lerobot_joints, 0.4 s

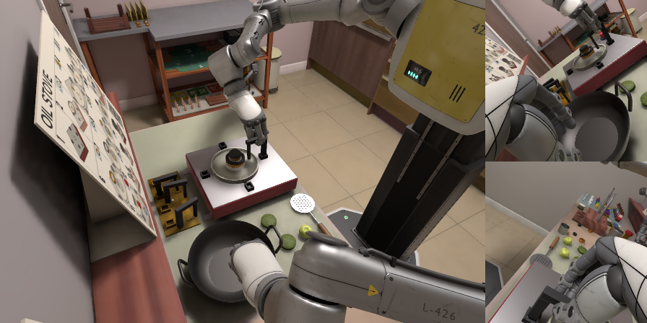R joints 32 69 -40 123 106 -64 -41, 457 -230 150, -16 9 -98, 0 100 9, 7, tips 17 38 134, 25 61 135, 7 61 135, -11 47 60. L joints 55 48 -51 86 110 -62 -57, 666 141 158, 0 -20 -98, 0 98 -20, 26, tips 15 -30 134, 25 -71 135, 7 -72 135, -11 -43 71. Torso joints 792. Base. Camera 799 350 699, -32 -64 -69, -90 44 1
{"right_j1.pos": 31.9, "right_j2.pos": 68.6, "right_j3.pos": -39.7, "right_j4.pos": 122.8, "right_j5.pos": 106.0, "right_j6.pos": -63.8, "right_j7.pos": -41.1, "right_grip.pos": 6, "right_thumb_x.pos": 16.5, "right_thumb_y.pos": 37.9, "right_thumb_z.pos": 133.7, "right_index_x.pos": 25.1, "right_index_y.pos": 60.7, "right_index_z.pos": 135.3, "right_middle_x.pos": 7.0, "right_middle_y.pos": 60.9, "right_middle_z.pos": 135.3, "right_ring_x.pos": -10.6, "right_ring_y.pos": 46.9, "right_ring_z.pos": 60.3, "left_j1.pos": 55.3, "left_j2.pos": 47.8, "left_j3.pos": -51.0, "left_j4.pos": 85.9, "left_j5.pos": 110.1, "left_j6.pos": -62.0, "left_j7.pos": -56.5, "left_grip.pos": 25, "left_thumb_x.pos": 15.1, "left_thumb_y.pos": -29.6, "left_thumb_z.pos": 134.0, "left_index_x.pos": 25.4, "left_index_y.pos": -71.2, "left_index_z.pos": 135.3, "left_middle_x.pos": 6.6, "left_middle_y.pos": -71.6, "left_middle_z.pos": 135.0, "left_ring_x.pos": -11.1, "left_ring_y.pos": -43.3, "left_ring_z.pos": 70.8, "t1.pos": 792.2, "forward.pos": 0.0, "left.pos": 0.0, "turn_left.pos": 0.0}

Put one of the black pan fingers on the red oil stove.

{"right_j1.pos": 32.0, "right_j2.pos": 68.4, "right_j3.pos": -39.8, "right_j4.pos": 123.2, "right_j5.pos": 105.6, "right_j6.pos": -63.7, "right_j7.pos": -40.5, "right_grip.pos": 0, "right_thumb_x.pos": 12.5, "right_thumb_y.pos": 57.9, "right_thumb_z.pos": 126.8, "right_index_x.pos": 23.8, "right_index_y.pos": 50.6, "right_index_z.pos": 131.3, "right_middle_x.pos": 6.3, "right_middle_y.pos": 52.0, "right_middle_z.pos": 131.3, "right_ring_x.pos": -10.6, "right_ring_y.pos": 46.3, "right_ring_z.pos": 60.4, "left_j1.pos": 55.3, "left_j2.pos": 47.8, "left_j3.pos": -51.0, "left_j4.pos": 85.9, "left_j5.pos": 110.1, "left_j6.pos": -62.0, "left_j7.pos": -56.5, "left_grip.pos": 25, "left_thumb_x.pos": 15.3, "left_thumb_y.pos": -29.3, "left_thumb_z.pos": 133.5, "left_index_x.pos": 25.4, "left_index_y.pos": -71.4, "left_index_z.pos": 135.4, "left_middle_x.pos": 6.6, "left_middle_y.pos": -71.8, "left_middle_z.pos": 135.1, "left_ring_x.pos": -11.1, "left_ring_y.pos": -43.3, "left_ring_z.pos": 70.9, "t1.pos": 792.2, "forward.pos": 0.1, "left.pos": 0.1, "turn_left.pos": 0.0}
